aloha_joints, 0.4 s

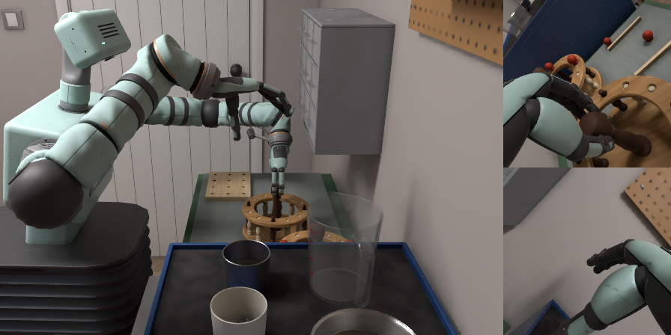R joints 91 92 -34 124 103 -87 77, 496 -236 444, 42 8 -90, 89 17 43, 81, tips 13 -10 103, 18 89 104, 3 90 105. L joints 75 50 -48 90 123 -86 -12, 544 90 156, 0 0 -100, -7 100 0, 28, tips 15 -17 105, 20 -58 105, 5 -58 105. Torso joints 181. Base. Camera 484 -1071 710, -1 92 -39, 100 1 0
[1.304, 0.864, -0.829, 1.568, 2.152, -1.493, -0.204, 0.35, 0.015, -0.017, 0.105, 0.020, -0.058, 0.105, 0.005, -0.058, 0.105, 1.587, 1.611, -0.586, 2.162, 1.798, -1.519, 1.336, 1.00, 0.013, -0.010, 0.103, 0.018, 0.089, 0.104, 0.003, 0.090, 0.105, 0.181, 0.000, 0.000, 0.000]

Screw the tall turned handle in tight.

[1.310, 0.966, -0.919, 1.848, 1.631, -1.312, 0.664, 0.44, 0.014, -0.014, 0.105, 0.020, -0.062, 0.105, 0.005, -0.063, 0.105, 1.583, 1.613, -0.585, 2.163, 1.797, -1.515, 1.335, 1.00, 0.013, -0.010, 0.103, 0.018, 0.089, 0.104, 0.003, 0.090, 0.105, 0.181, 0.000, 0.000, 0.000]
